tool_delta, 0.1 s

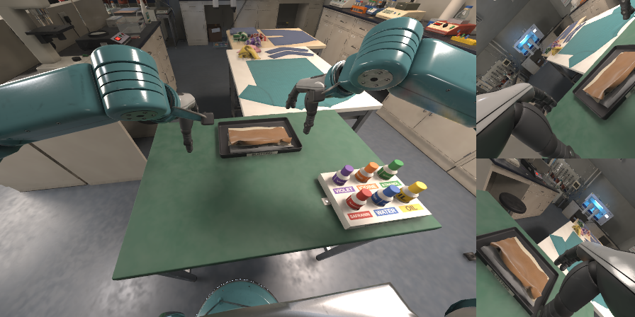R 169 265 379, -1 99 11, -24 -11 97, 90, tips 15 -6 124, 21 99 126, 4 99 126. L -121 272 322, -2 99 14, 2 14 -99, 90, tips 15 6 125, 21 -99 125, 4 -99 125. Base. Head -8 50. Camera 1262, 0 77 64, 100 0 0

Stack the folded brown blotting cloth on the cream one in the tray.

R503495490502500500499t500500501i500500500m500500500 L482509490497500499499t500500500i500500500m500500500 B500500500 E499500
